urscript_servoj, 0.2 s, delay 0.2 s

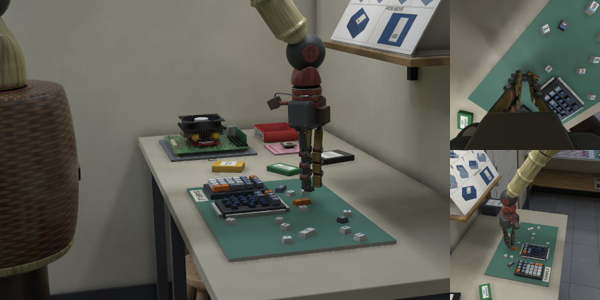R joints 7 46 29 72 0 32 39, 692 -78 60, 2 0 -100, -73 -69 -1, 15. Torso joints 373. Base. Camera 131 -1502 483, 25 94 -23, 96 -26 -3
servoj([0.1206, 0.7945, 0.5013, 1.2503, 0.0050, 0.5669, 0.6866])
rq_move(226)
set_torso([0.373])
set_base([0.000, 0.000, 0.0000])

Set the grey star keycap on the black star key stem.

servoj([0.1579, 0.6085, 0.6068, 1.4777, 0.0028, 0.4409, 0.0038])
rq_move(230)
set_base([0.000, 0.000, 0.0001])
